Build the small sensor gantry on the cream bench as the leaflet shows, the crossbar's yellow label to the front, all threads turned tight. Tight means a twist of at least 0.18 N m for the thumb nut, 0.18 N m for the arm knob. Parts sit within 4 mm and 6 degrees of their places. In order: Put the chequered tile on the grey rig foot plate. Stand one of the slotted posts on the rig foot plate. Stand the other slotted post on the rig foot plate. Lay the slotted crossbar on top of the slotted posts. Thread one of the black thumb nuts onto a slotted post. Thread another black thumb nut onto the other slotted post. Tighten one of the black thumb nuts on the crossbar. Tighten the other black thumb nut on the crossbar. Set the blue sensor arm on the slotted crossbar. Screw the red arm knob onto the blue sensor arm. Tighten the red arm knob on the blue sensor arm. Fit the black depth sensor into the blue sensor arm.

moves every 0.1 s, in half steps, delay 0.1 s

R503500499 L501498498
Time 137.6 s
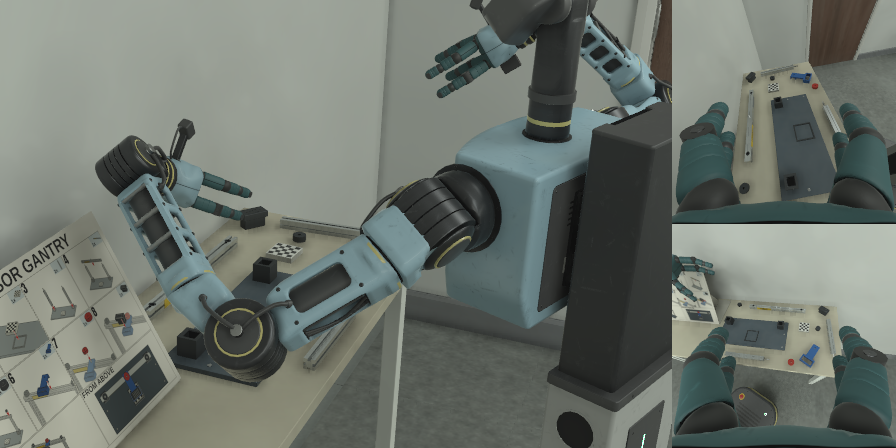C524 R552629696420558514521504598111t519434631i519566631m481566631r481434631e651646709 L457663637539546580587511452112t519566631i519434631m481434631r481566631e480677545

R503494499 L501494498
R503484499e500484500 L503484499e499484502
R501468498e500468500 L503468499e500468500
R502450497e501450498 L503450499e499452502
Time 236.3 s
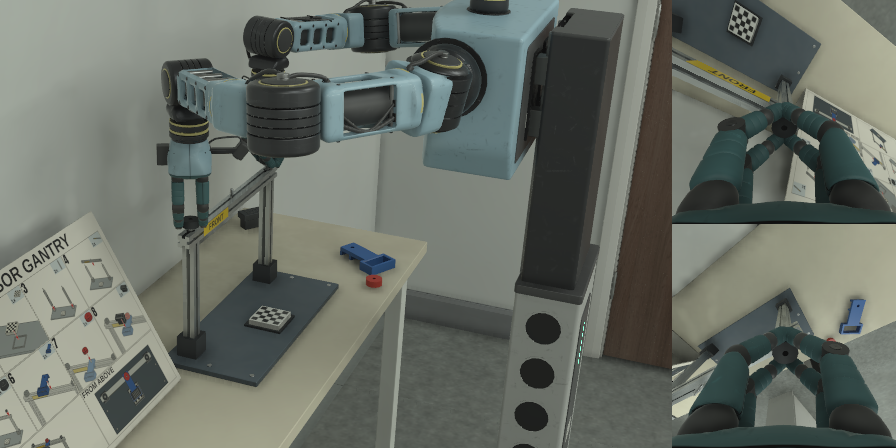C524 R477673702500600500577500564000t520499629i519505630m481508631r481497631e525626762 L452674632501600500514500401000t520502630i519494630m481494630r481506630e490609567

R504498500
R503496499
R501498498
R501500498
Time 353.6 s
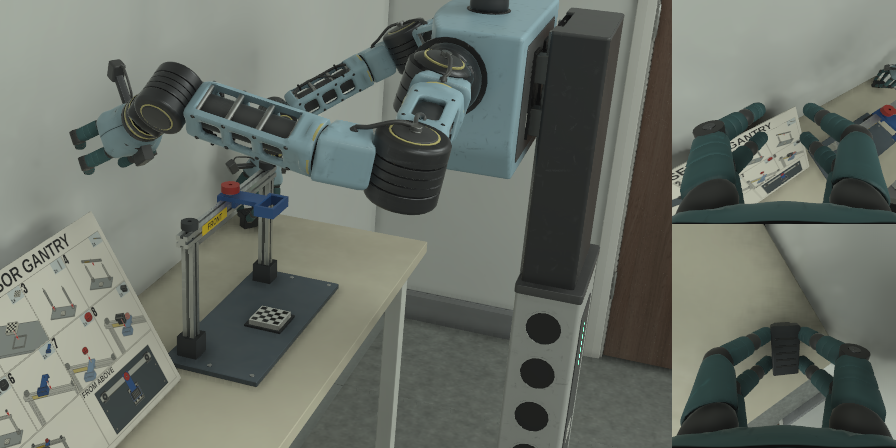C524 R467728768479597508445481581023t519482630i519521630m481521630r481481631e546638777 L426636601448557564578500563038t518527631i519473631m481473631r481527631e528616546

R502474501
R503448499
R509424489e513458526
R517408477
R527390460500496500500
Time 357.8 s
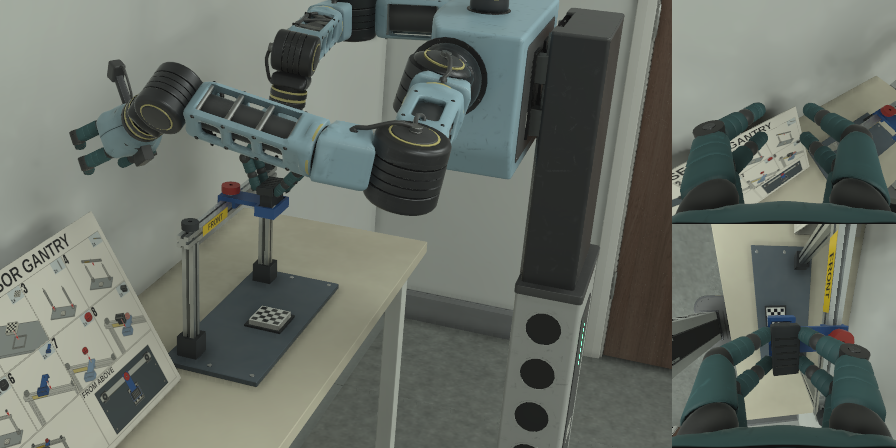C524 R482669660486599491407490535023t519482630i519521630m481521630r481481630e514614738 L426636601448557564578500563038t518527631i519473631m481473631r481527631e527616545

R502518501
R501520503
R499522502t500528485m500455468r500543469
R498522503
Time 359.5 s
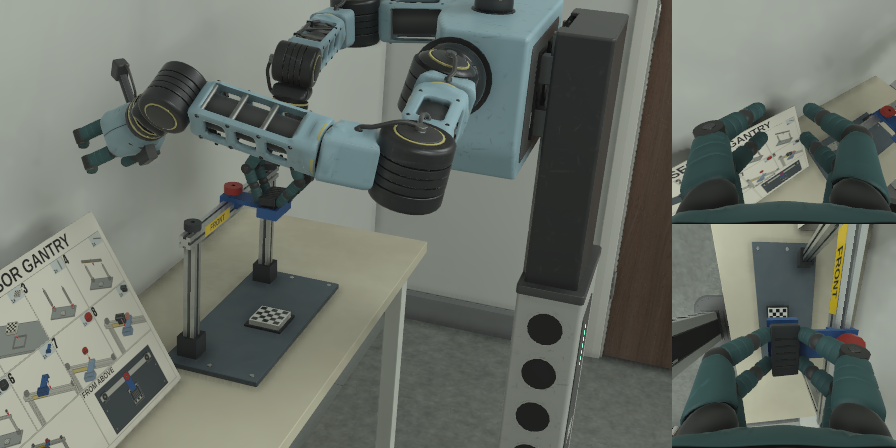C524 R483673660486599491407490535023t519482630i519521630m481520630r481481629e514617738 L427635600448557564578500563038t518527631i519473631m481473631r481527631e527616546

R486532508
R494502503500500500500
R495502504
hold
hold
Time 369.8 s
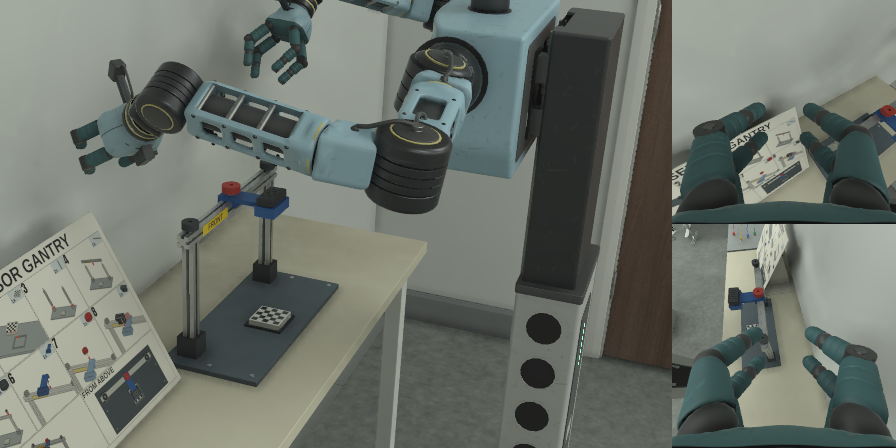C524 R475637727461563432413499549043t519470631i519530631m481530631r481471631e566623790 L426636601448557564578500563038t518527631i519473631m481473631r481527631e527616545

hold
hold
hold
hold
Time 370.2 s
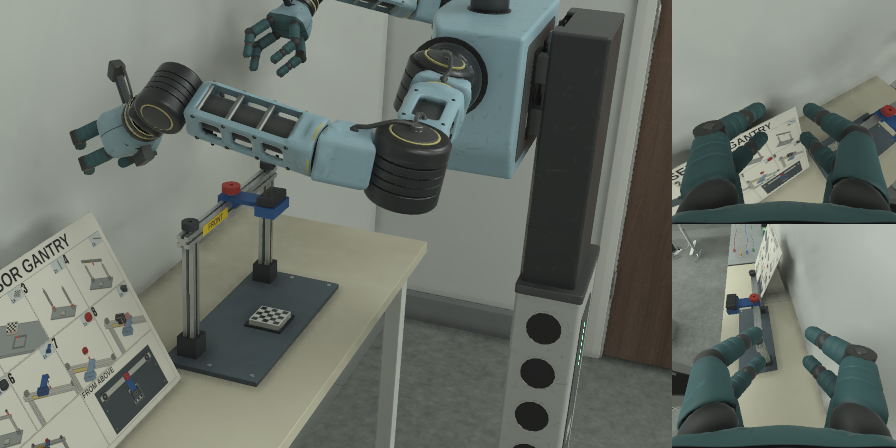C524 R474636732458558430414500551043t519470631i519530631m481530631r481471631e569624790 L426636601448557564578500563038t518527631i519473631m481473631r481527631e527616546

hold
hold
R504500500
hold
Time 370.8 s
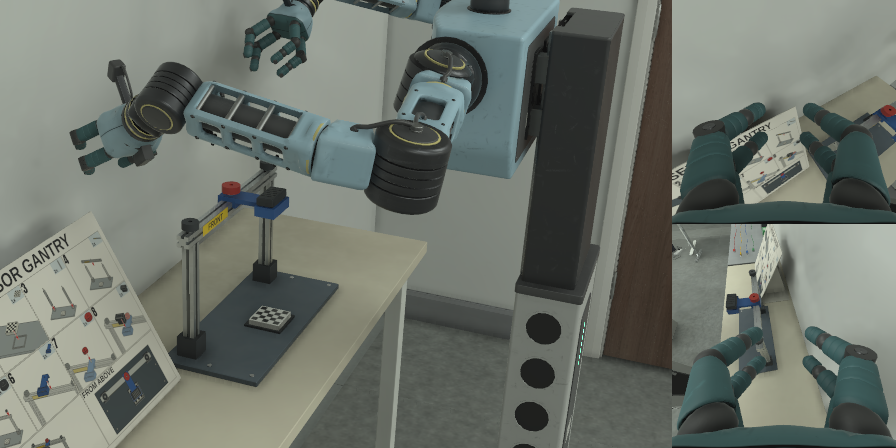C524 R475637732458558430414500551043t519470631i519530631m481530631r481471631e569624790 L426636601448557564578500563038t518527631i519473631m481473631r481527631e527616546

done
